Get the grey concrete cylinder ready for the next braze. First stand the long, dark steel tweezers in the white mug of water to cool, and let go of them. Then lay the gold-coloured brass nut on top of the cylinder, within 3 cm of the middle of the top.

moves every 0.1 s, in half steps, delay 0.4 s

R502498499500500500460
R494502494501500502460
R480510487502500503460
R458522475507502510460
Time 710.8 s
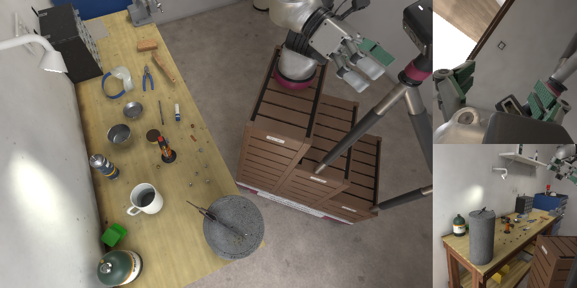C562 R579584330565516426566538565112

R437532465513504516466
R421540458516504521500
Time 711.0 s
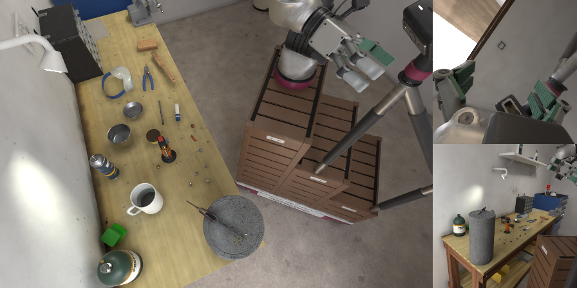C562 R578584330565516426566538565111

R411544455518504524500
R407546453517506527500
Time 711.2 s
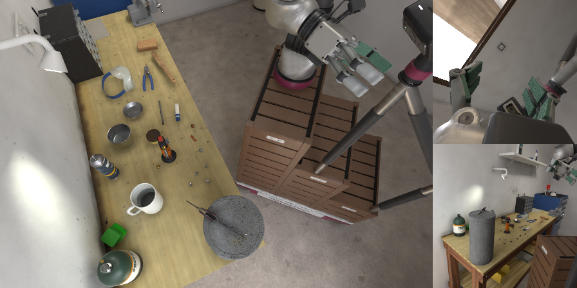C562 R574586327564520426565538566071

R407546453517508527500
R407546453519508526500
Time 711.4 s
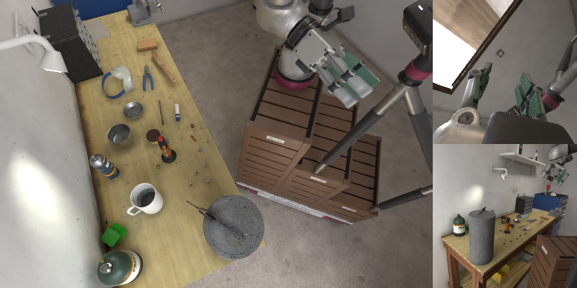C562 R568590324562526426563539567060

R409548454519506526500
R409546454517506527500
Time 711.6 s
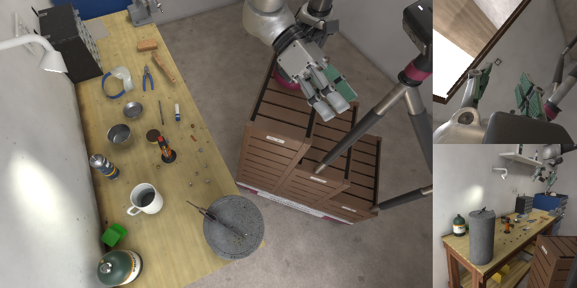C562 R555596318557539428560541569060

R407546453518506529500
R407544453518508529500
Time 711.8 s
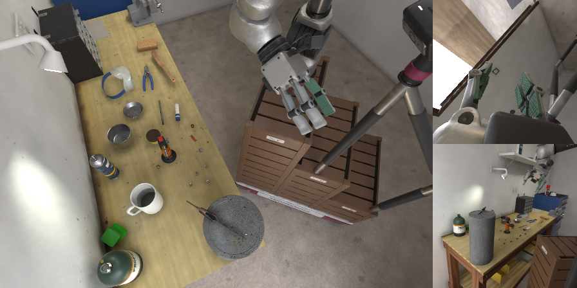C562 R545601313552548430558541571060

R409544452517508527500
R410544449517508527500
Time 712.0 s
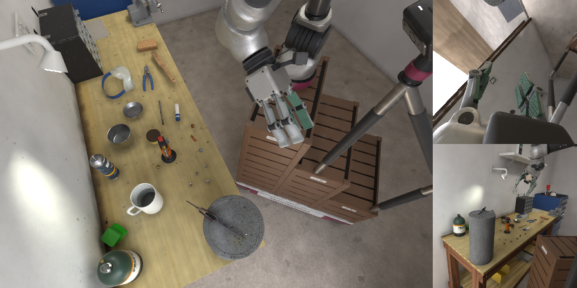C562 R537605310548555432555541572060

R410544446517506527500
R416540447516506525500
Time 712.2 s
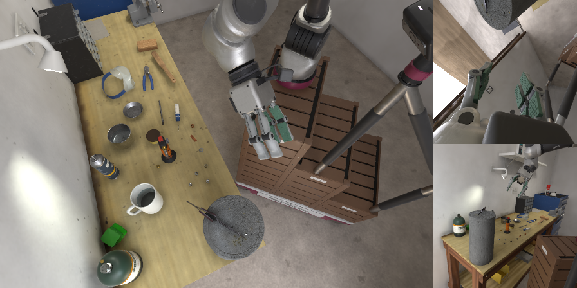C562 R525612303539566436552542575060

R424536449513506520500
R441528457507504515500
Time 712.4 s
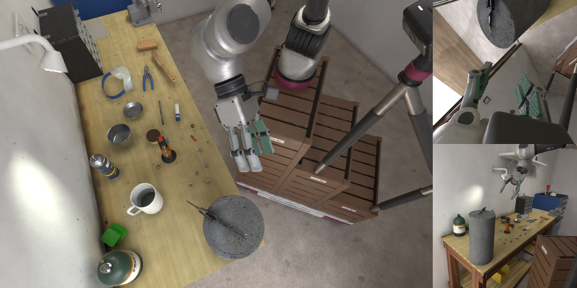C562 R515617298531573440550541576060

R461518468
R479506483
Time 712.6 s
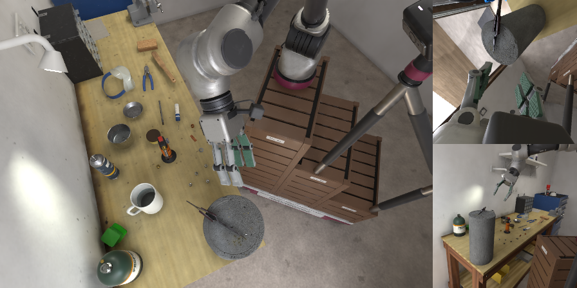C562 R507620294526578443547541578060

R493500493
hold
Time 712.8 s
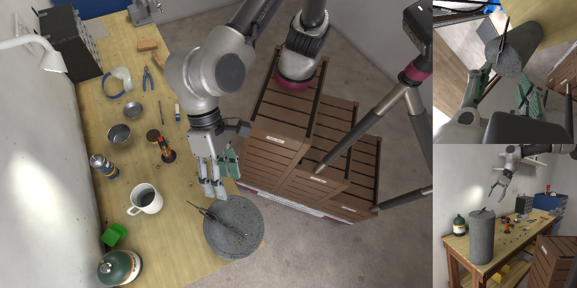C562 R498625287520583447546540579060

R503498501
hold
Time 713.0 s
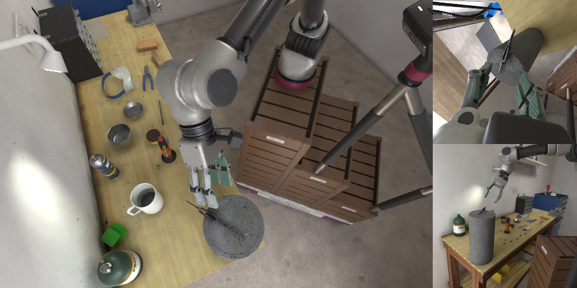C562 R495627285519583447546540579060

hold
hold
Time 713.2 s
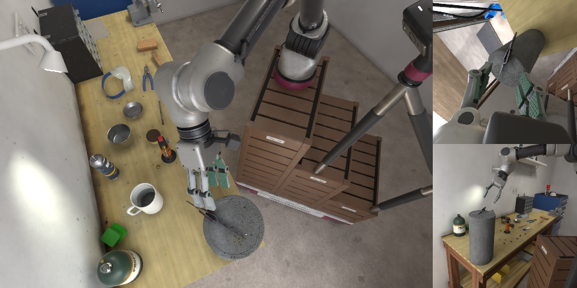C562 R495627285518583447546541579060

hold
hold
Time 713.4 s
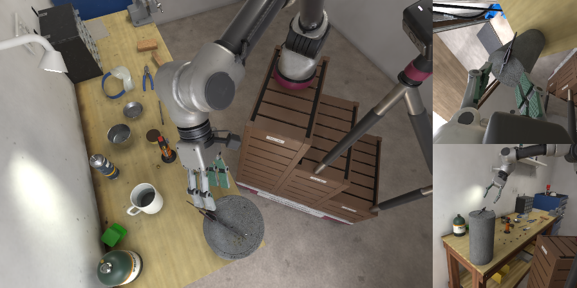C562 R495627285518583447546541579060

R504492502
R505492504
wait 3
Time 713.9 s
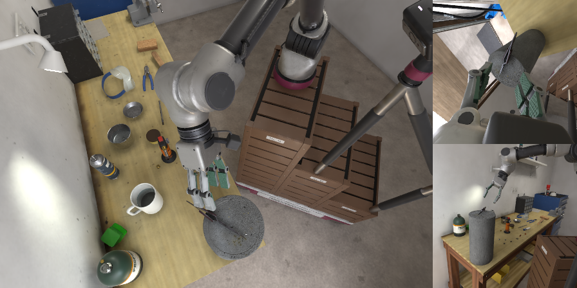C562 R495627285518583447546541579060

R489508502500502500468
R473520503
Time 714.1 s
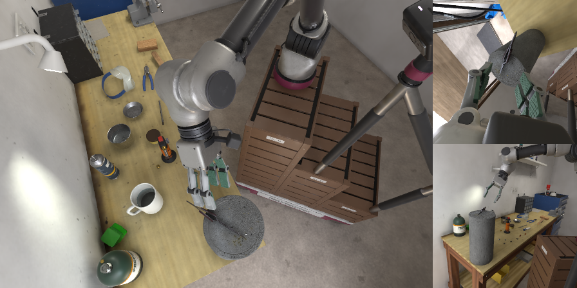C562 R495626285518583447546541579060

R454540503500504500500
R446554501501504502500
R450558497501504502500
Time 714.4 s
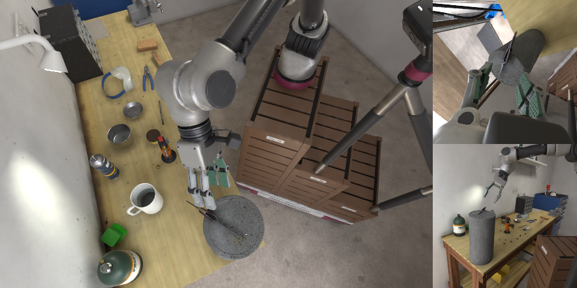C562 R495626285518583447546541579060

R464552492500504500500
R480540491
